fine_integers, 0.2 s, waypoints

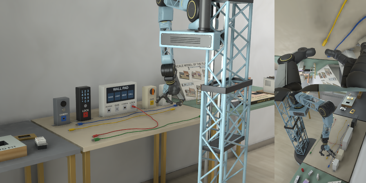R 442 -353 48, 7 -43 -90, 100 2 6, 27, tips 0 -26 158, 30 124 157, 0 24 160, -30 125 157. Base. Camera -912 1798 638, 60 -77 -20, -79 -62 1
44153,-35316,4829,19398,19578,-3752,2717,0,-2615,15794,3034,12431,15664,0,2432,16017,-3034,12471,15666,0,0,0

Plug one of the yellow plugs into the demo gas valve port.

44783,-35472,3714,19392,19584,-3749,2692,0,-2602,15799,3034,12489,15636,0,2446,16035,-3034,12478,15658,23,0,0
